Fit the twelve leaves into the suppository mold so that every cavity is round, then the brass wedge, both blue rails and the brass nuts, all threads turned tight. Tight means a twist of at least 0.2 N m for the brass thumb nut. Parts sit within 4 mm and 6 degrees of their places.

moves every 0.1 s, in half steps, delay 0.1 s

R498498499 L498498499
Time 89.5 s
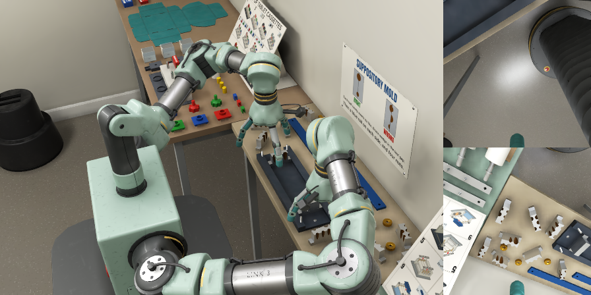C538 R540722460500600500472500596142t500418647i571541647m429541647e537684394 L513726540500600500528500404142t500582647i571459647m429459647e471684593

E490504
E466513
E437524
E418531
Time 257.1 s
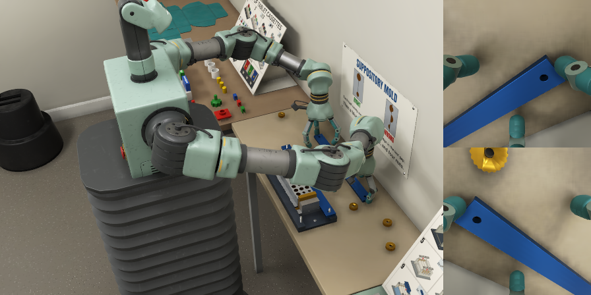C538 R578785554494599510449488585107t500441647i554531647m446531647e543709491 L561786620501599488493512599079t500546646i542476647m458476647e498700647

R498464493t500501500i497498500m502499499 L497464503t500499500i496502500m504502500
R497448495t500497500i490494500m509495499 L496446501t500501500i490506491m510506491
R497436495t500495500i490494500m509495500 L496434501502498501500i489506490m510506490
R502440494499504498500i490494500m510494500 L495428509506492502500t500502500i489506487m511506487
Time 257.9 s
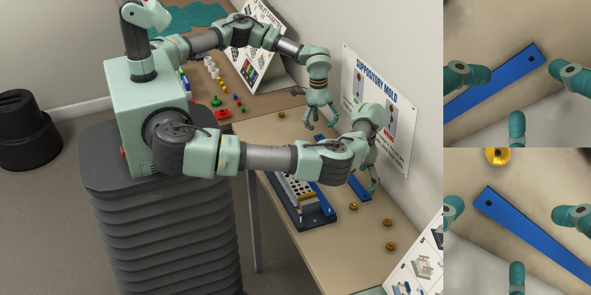C538 R579773552495599509452490587083t500438647i537521644m462522645e545702488 L561772623501600493486508599056t500539645i529483640m470483640e496691651

R507474483494512498500t500507500i498499500m504498499 L492540527513476504500t500493488i500500494
R506474485495512496500t500513500i496498501m505498501 L493540519512482503500t500496493i500500498m500500498
R504476485495512496500t500511500i497499496m503498496 L495528511
R504490485495512496500t500513499i498499494m502499494 Lt500500499
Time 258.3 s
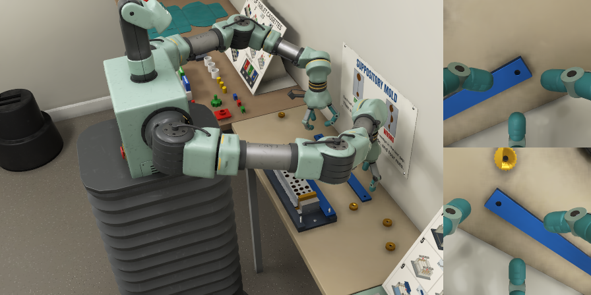C538 R581770550497600507457493590066t500447647i530517640m470518641e546699486 L560777628500600499474501597048t500532634i527484633m473484633e497692650

R505504483494512498500t500512495 Lt500499498
R505518483494514498500t500512492i500500497m500500497 L496498499t500498499i498501499m502501499
R507526483494514498500t500511489 Lt500497500i494504497m506504497
R506528485494512498500t500511493i497498498m503498498 Lt500500501i499500500m500500499
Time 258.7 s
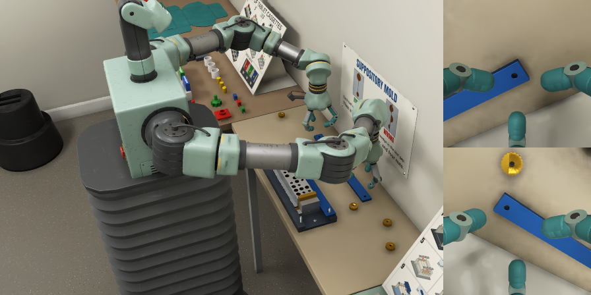C538 R582771547499600504464496593051t500463639i527516633m473516633e546699486 L560778628500600500473500596044t500531633i525485632m475485632e497693650

R506530485494512498500t500508499i493496497m507496496 Lt500499499i501499500m499499500
R504528485495512496500t500500501i500500501m501500500 Lt500500499i503498501
R504528485497512497500t500500497i500500501m500500501
R503518488t500501497i498499500m502499500 Lm499500501
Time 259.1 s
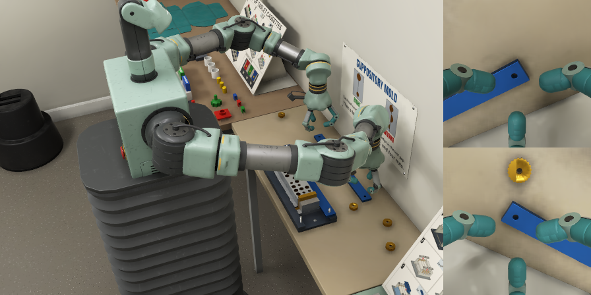C538 R583775545500600501470499595042t500469637i524514632m476514631e545701487 L560778628500600500473500596044t500530633i526485632m474485632e497693650

R500510492498506499500t500501497i502501501m498501501
Rt500501498i502501500
hold
Rt500500499
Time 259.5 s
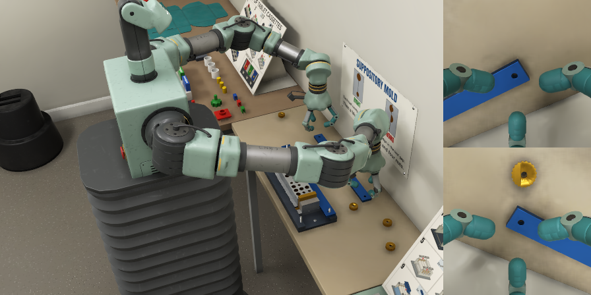C538 R584777544500600500473500596044t500470633i526515632m475515633e545703486 L560778628500600500473500596045t500530632i526484632m473485633e497693650

hold
R498500499 L498498499
R502510501 L502508499
R505522504 L506522500498498499500
R505540504 L508540500
R505552504 L506552502
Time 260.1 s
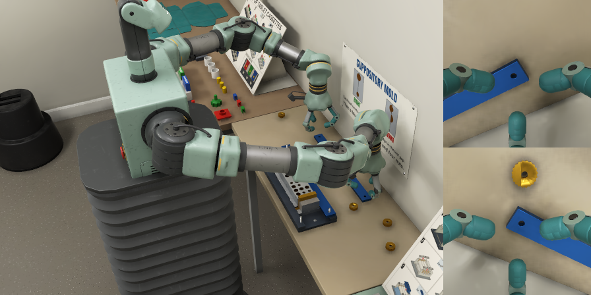C538 R584779545500600500473500596045t500470633i527515632m474515633e545704488 L560779628500600500473500596045t500530632i526484632m473485633e497694649

R502556501 L502556501
R500552500 L498552499501500498500
R498540499 L498540499
R496528499t500502500i497498500m504498500 L496528499t500498500i497502500m504502500
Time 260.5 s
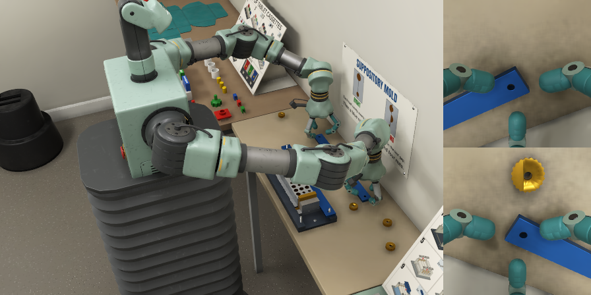C538 R585788545500600500473500596045t500470633i527515632m474515633e543710491 L561788628500600499472501596045t500530632i526484632m473485633e498701646

R496516499t500503500i496498500m504497500 Lt500497500i496503500m505502500
Rt500506500i496498500m504497500 Lt500494500m505502500
Rt500505500i496498500m504497500 Lt500495500i496502500m505503500
Rt500504500i501500500m504498500 Lt500496500i496502500m502501500
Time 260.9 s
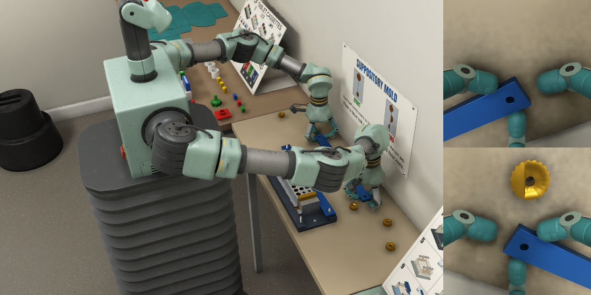C538 R585791545500600500473500596038t500473632i524514632m477513633e543711492 L561791628500600500472500596038t500527632i523487632m477487633e498702645

Rt500503500i501500500m501500500 Lt500497500i500499500m500500499
Rt500503500m500501500 L498500499t500497500i501499500m500500499
Rt500503500 Lt500497500
Rt500503500 Lt500497500
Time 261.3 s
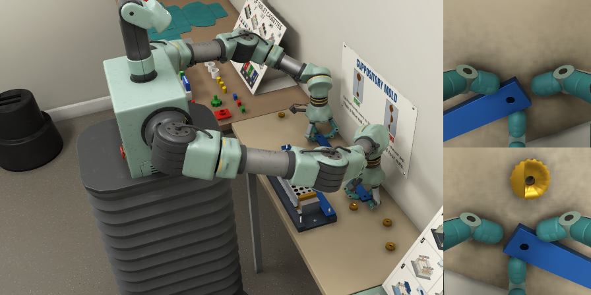C538 R585791545500600500473500596034t500477633i524514632m479512632e543711492 L561791628500600500472500596034t500523632i523487633m478487633e498702645

Rt500503500 Lt500497500
Rt500503500 Lt500497500
hold
Rt500503500 Lt500498500
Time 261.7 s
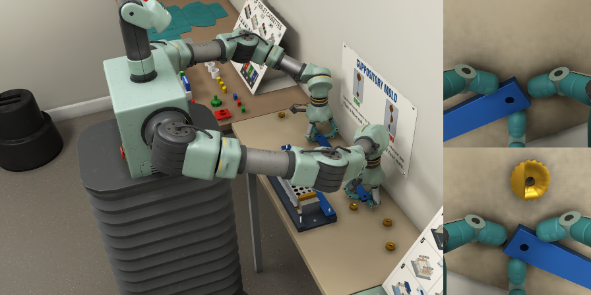C538 R585791545500600500473500596031t500482632i524514632m478513632e543711492 L561791628500600500472500596031t500518632i523487632m478487632e499703645

Lt500498500
Rt500502500 Lt500498500
Rt500502500 Lt500498500
Rt500502500 Lt500498500
Rt500502500 Lt500498500
Rt500502500 Lt500498500
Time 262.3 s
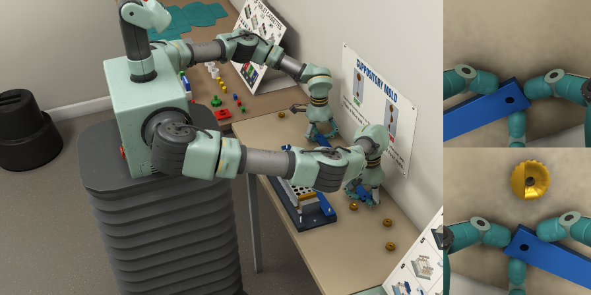C538 R585791545500600500473500596029t500486632i524514632m478513632e543711492 L561791628500600500472500596029t500514632i523487632m478487632e499703645

Rt500500501 Lt500498500
Rt500500498i496498498m504498498 Lt500500501
Rt500503497i492495496m508495496 Lt500500498i496502498m504502498
Rt500506495i489494494m511493493 Lt500497497i492505496m508505496
Rm511494494 Lt500495495i489506494m511506494
Rt500505497 L496496499t500495497
Rm511496495
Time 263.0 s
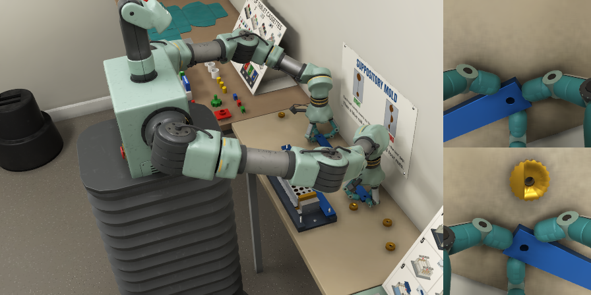C538 R585791545500600500473500596026t500487631i523512631m479511631e543711492 L561791628500600500472501596026t500513631i523488632m479489632e499703645

R497496497t500502499i493498497m507498497
R497494497 L496494499i489504495
hold
R498492499m508498497 L498490499
R498490499 L498488499
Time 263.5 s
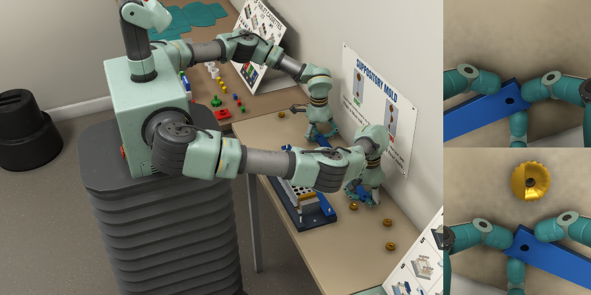C538 R585791545500600500473500596026t500487631i523512632m479511632e543711492 L561791628500600499472501596025t500513631i522489632m479490632e498703645

R498484499 L498484499m511503495
R496478499i492498497 L496478499
R496468499 L497470497
R496458499 L497460497i489503494
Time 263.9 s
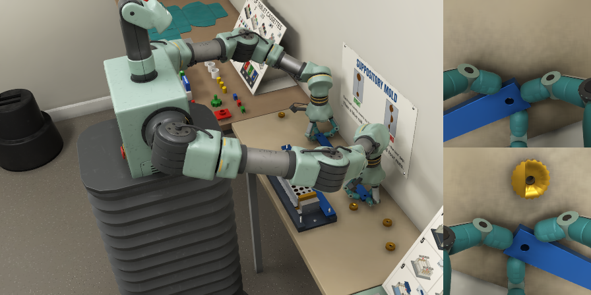C538 R585790545500600500473500596026t500487631i523512632m479511632e543710491 L561790628500600500472501596025t500512631i522489632m479490632e498702646

R496446499 L496448499m511502494
R494438498i491497496m509498495 L495438496
R483432493t500503498i490497495m510497495 L484430491t500497498i488503494
R469428485t500504497i489496494m511497494 L469428485
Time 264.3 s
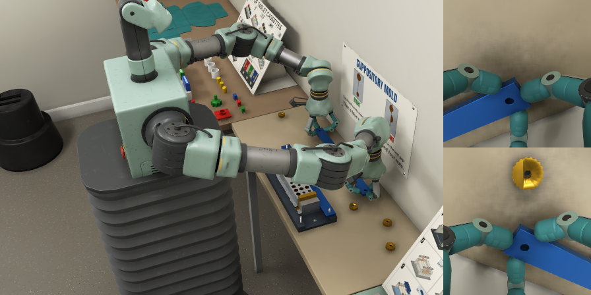C538 R585782545500600500473500596026t500487631i523512632m479511632e545705488 L561782628500600500472500596025t500512631i523489632m479490632e497696649

R445434474 L445432474m512502494
R422442461 L422442461i488502494
R398460450500498500500 L396460450e462462545
R380476441m512497494 L378476440
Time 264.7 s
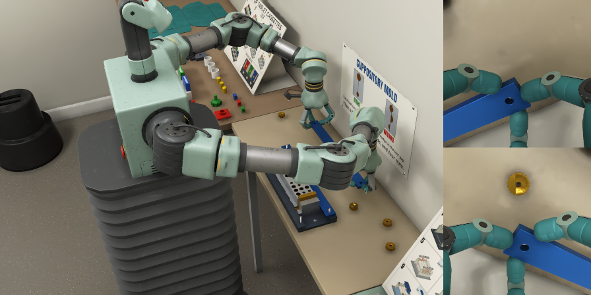C538 R579774542500600500473500596026t500487631i523512632m479510632e545701481 L555774626501600500472500596025t500512631i523489632m479490632e494690654

R368488437 L369488436
R363496434 L363494434
R361498433 L361496433m512501494
R363498434m512498494 L363496434
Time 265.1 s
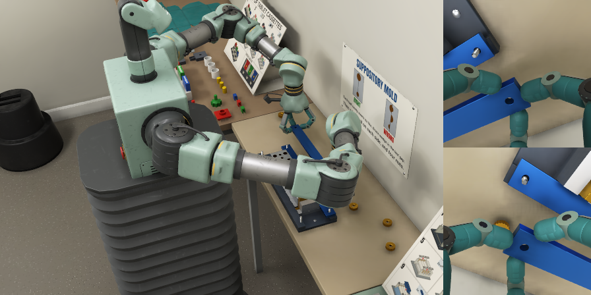C538 R558771532501600500472500596026t500487631i523512632m479510632e542700462 L534771615501600500472500596025t500512631i523489632m479490632e486686662

R372498439t500504498i488497494 L372496439
R385498444 L387496445
R408498457 L409496455t500498499i487502494
R432498468t500503498 L433498466e500506500
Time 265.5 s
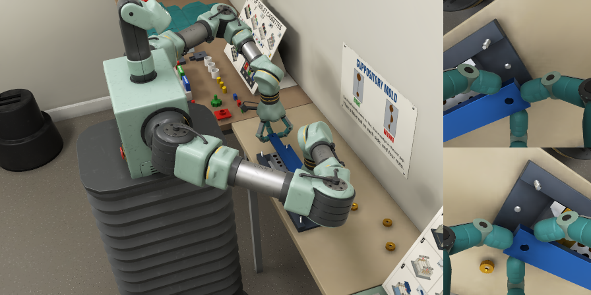C538 R541771524501600500472500596026t500487631i523512632m479510632e538702454 L517771607501600500472500596025t500512631i523489632m479490632e483688664

R457498482 L456498479e503502497
hold
Rm512498493 Li487502493
R494496498
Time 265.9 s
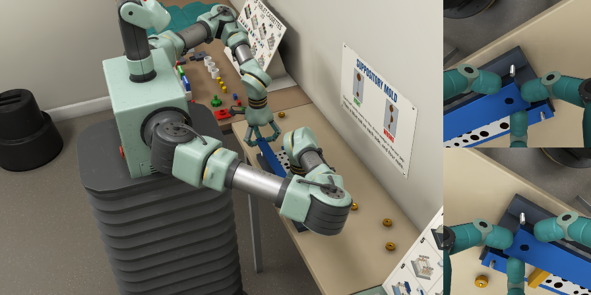C538 R533771520501600500472500596026t500487631i523512632m479510632e536702450 L509771603500600500472500596025t500513631i522489632m479490632e483688664

hold
hold
R498514501m513498493 L498514499
R497530503 L498532501
R497540503 L498542501m513501494
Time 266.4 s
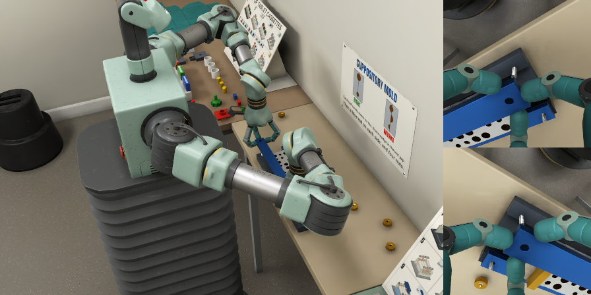C538 R533772519500600500472500596026t500487631i523512632m479510632e536703450 L508771603500600500472500596025t500513631i522489632m479490632e483689664

R498538501 L498540501
R499528502 L498530499
R500518500 L500518500i486502493
R502508501 L502508501
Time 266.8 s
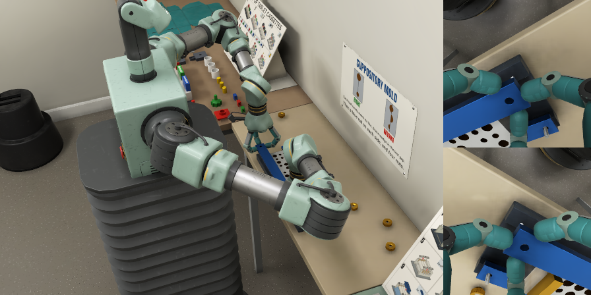C538 R532778520500600500472500596026t500487631i523512632m479510632e536707451 L508778603500600500472500596025t500513631i522489632m479490632e483694663

R502502501 L504502501t500499499
R502502501 L502502501i487502493m513500494
R500502500t500502499 L500502500
R500504500i487496493 L498504499
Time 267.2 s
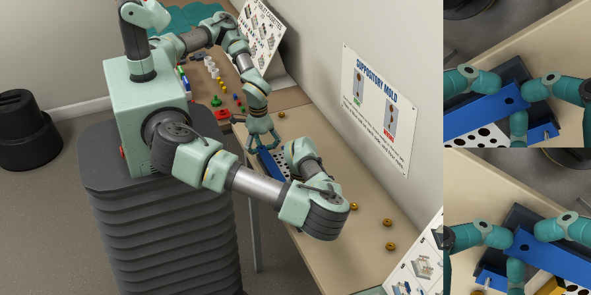C538 R533779520500600500472500596026t500487631i523512632m479510632e536707451 L509779603500600500472500596025t500513631i522489632m479490632e483694663

R498506501 L498506499i486502493
R498506501 L498506499
R498506501m513499493 L498506499
Li487502493
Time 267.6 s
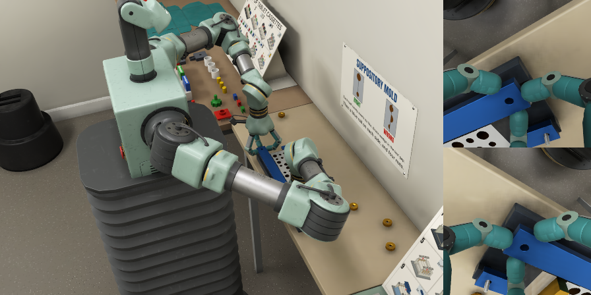C538 R533780520500600500472500596026t500487631i523512632m479510632e535708451 L509781603500600500472500596025t500513631i522489632m479490632e483695663

hold
Lt500499500
Li486502493
Rm514499493
hold
R498498499 L499498498
R496504499 L499504498
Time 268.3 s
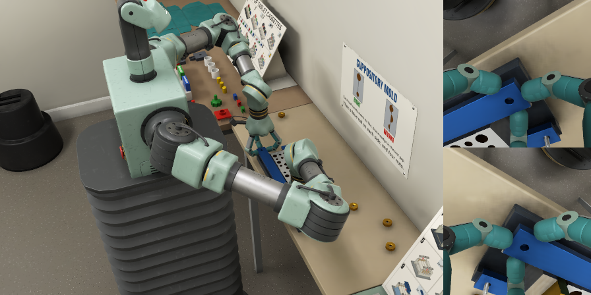C538 R533781520500600500472500596026t500487631i523512632m479510632e535709451 L509781603500600500472500596025t500513631i522489632m479490632e483695663

R496512499500502500500 L499512498502500501500
R496518499 L499518498
R498520499 L498520499
R498518499t500502499 L498516499500500500500
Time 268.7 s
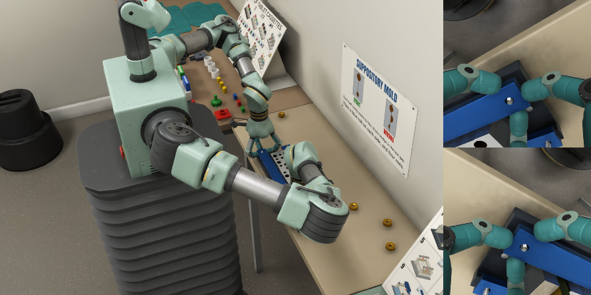C538 R533783520500600500473500596026t500487631i523512632m479510632e535710451 L509784603500600500472500596025t500513632i522489632m479490632e484697662

R498514499i490497495m510498495 L498514499i490502495m510500495
Rt500501500i496499499m504500499 Lt500499500i496501499m504500499
Rt500499500i501500500m499500500 Lt500501500i501500500m499500500
Rt500498500i502501500m498501500 Lt500503500i502499500m498499500
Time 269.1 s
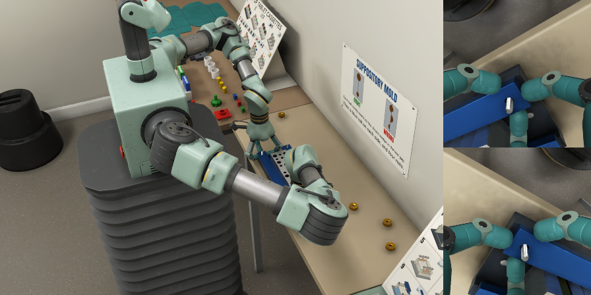C538 R533786520500600500473500596026t500487632i523512632m479510632e534711451 L509786603500600500472500596025t500513632i523489632m479490632e484699662

R498500499t500496500i503502500m497502500 Lt500504500i503498500m497498500
Rt500495500i504503501m496502500 Lt500505500i504497500m496497500
Rt500488501i505504503m495504500 Lt500512501i505496502m495496501
Rt500489501i502502501m498502501 Lt500513501i502497500m497497500
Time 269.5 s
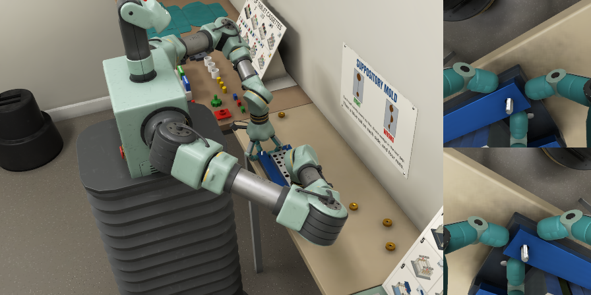C538 R533786520500600500473500596037t500480632i527514633m475513632e534711451 L509786603500600500472500596036t500520632i527486632m475487632e484699662

Ri499500499 Lt500509500i499499500m500499500
Rt500496500i497499498m501500500 Lt500504500
Ri497499499 Li498501500
hold
R498496499
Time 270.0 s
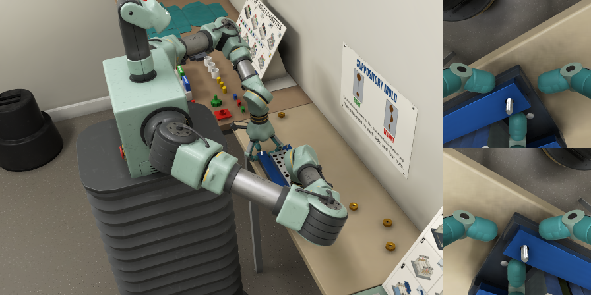C538 R533786520500600500473500596042t500471633i525514632m475514632e534711451 L509786603500600500472500596043t500529632i525486632m474486632e484699662

L498496499
R498494499
hold
L498494499
R498494501
R498492501 L498492499
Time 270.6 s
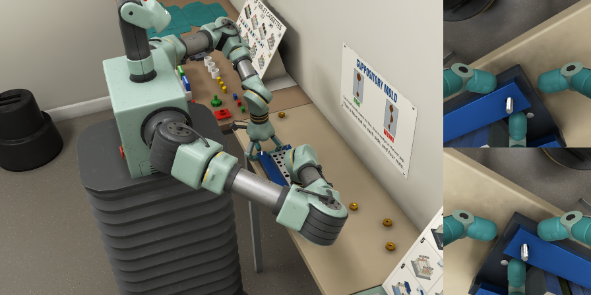C538 R533786520500600500473500596042t500471633i525514632m475514632e534711451 L509786603500600500472500596043t500529632i525486632m474486632e484699662

R498482501 L496484499e504486499
R498470499 L496470499
R499452496 L495452503
R500438492e508460488 L496436507
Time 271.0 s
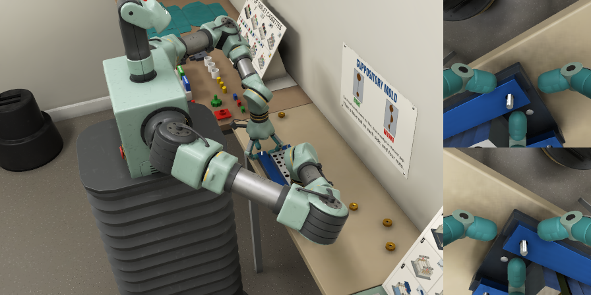C538 R533784520500600500473500596042t500471633i525514632m475514632e535710451 L509784603500600500472500596043t500529632i525486632m474486632e484697662

R502428484e505450481 L494426515
R503424476 L491424523
R504432472 L490432526
R506444473 L490444526
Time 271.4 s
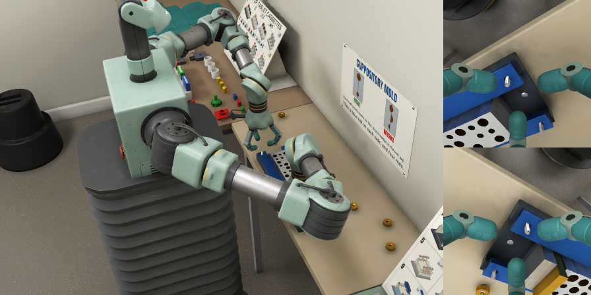C538 R534774518500600500473500596042t500471633i525514632m475514632e536704449 L509774605500600500472500596043t500529632i525486632m474486632e482690665

R504464480 L493464519
R501478488
R499490496
hold
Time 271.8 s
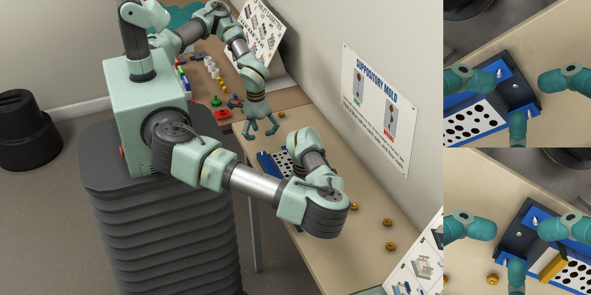C538 R535767515500600500473500596042t500471633i525514632m475514632e535699445 L508767608500600500472500596043t500529632i525486632m474486632e478685668

L498496499
hold
Lm500499501
Lt500506506i505497506m495496506
Lt500518512i519489514m481488514
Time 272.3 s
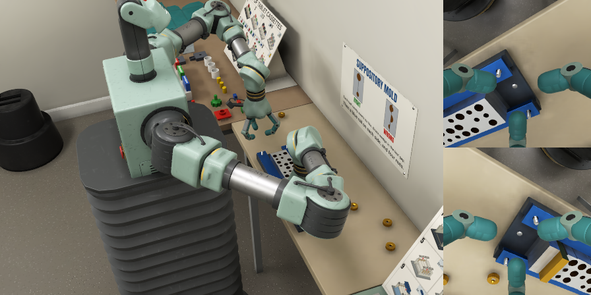C538 R535767515500600500473500596042t500471633i525514632m475514632e535699445 L508767608500600500472500596043t500529633i525486633m474486632e478685668

Lt500539515i531482515m469482515
Lt500541509i536479509m464479509
Lt500532502
Lt500519498i518490498m483490498
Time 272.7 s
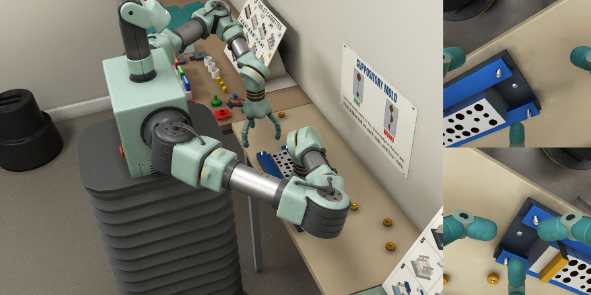C538 R535767515500600500473500596042t500471633i525514632m475514632e535699445 L508767608500600500472500596121t500569648i559466649m441466649e478685668

hold
hold
hold
Rt500498502i502501502m498502502
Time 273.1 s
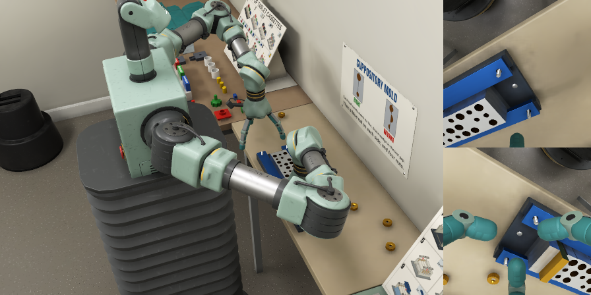C538 R535767515500600500473500596042t500471633i525514632m475514632e535699445 L508767608500600500472500596142t500582646i571460647m430459647e478685668

Rt500487510i512507510m489507510
Rt500471515i528517516m472517516
Rt500459513i538522513m462522513
Rt500461505i534520505m466520505
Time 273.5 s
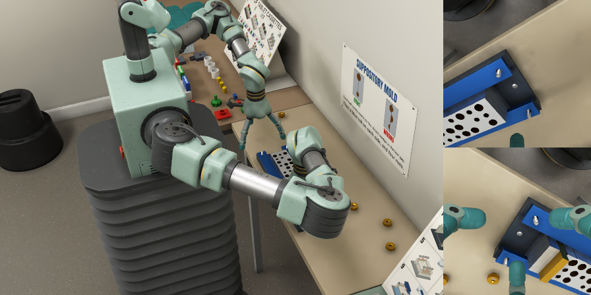C538 R535767515500600500473500596081t500452645i542525646m458524646e535699445 L508767608500600500472500596142t500582646i571459647m429459647e478685668

Rt500474499i522512498m478512498
Rt500487498i510506498m490506498
hold
hold
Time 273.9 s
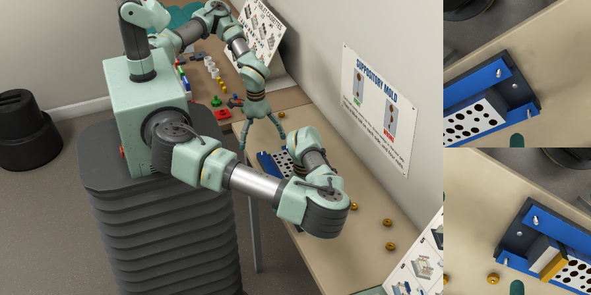C538 R535767515500600500473500596142t500419647i571541647m429541647e535699445 L508767608500600500472500596142t500582646i571459647m429459647e478685668

R505498497500484500500t500512500i492495500m508495500 L502498515500504500500t500491500i493504500m507504500
R514496494500464500500t500513500i489494500m511494500 L510498530500510500500t500487500i489506500m510506500
R528496489500432500500 L517496549500514500500t500488500m510506500
R542496485500404500500t500507499i492495499m508495499 L523496558500518500500t500491500i491505500m509506500
R554496480500378500500t500505499i491495499m509495499 L525496565500520500500t500494500i490505500m510506500
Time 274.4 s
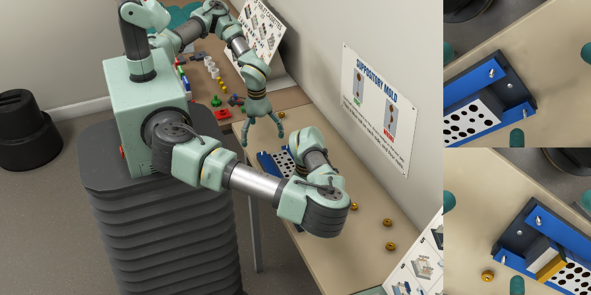C538 R537767514500600500459500591125t500431647i561536647m439536647e535697445 L509767612500600500476500597126t500571647i561465647m439465647e476684669

R562496478500360500500t500505500i491494500m509494500e501470496 L528496570500522500500t500495500i490505500m510506500e470480517
R567496476501350498500t500505500i490494500m510494500e504450499 L528496577500524500500t500495500i491505500m510505500
R567496476501344498500t500507500i489494500m511494500 L531494580500526500500t500494500i491506500m510505500
R570494474502342499500t500507500i490494500m510494500 L532494584500526500500t500493500i490506500m510506500
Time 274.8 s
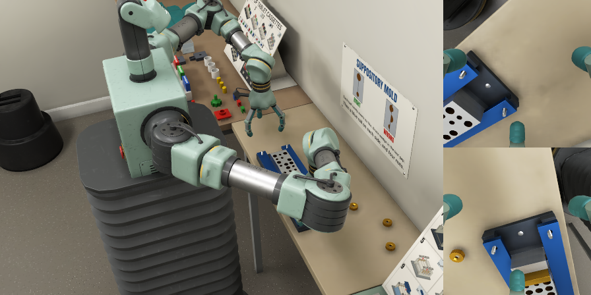C538 R545767511500600500411500546105t500437647i552530647m449530647e535692443 L514767622499600500487500599104t500563647i551470647m450471647e472682672

R569492476500340500500t500508500i490494500m510494500 L532494584501526498500t500492500i490506500m510506500
R570494474500340500500t500508500i490494500m510494500 L532496584501526498500t500491500i490506500m510506500
R569494476501340498500t500508500i490494500m510494500 L532498584501528498500t500491500i490506500m510506500
R570496474501342498500t500508500i490494500m510494500 L532500584500528500500t500492500i489506500m511506500
